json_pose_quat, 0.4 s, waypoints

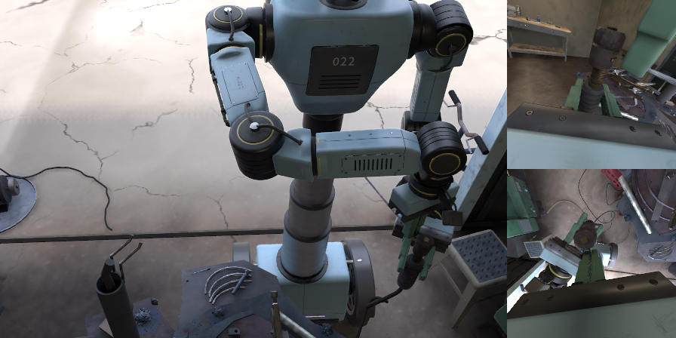R 412 105 271, 5 2 -100, 38 -93 0, 3. L 458 113 199, 89 -44 -11, -45 -90 2, 33. Camera 909 -221 989, -68 3 -73, 4 100 0
{"right": {"position": [0.412, 0.105, 0.271], "rotation": [0.003, -0.981, -0.192, -0.027], "gripper": 0.003}, "left": {"position": [0.458, 0.113, 0.199], "rotation": [0.158, 0.727, -0.165, 0.647], "gripper": 0.033}}

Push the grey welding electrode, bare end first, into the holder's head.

{"right": {"position": [0.417, 0.106, 0.271], "rotation": [0.004, -0.981, -0.192, -0.031], "gripper": 0.000}, "left": {"position": [0.456, 0.112, 0.200], "rotation": [0.158, 0.726, -0.167, 0.648], "gripper": 0.000}}
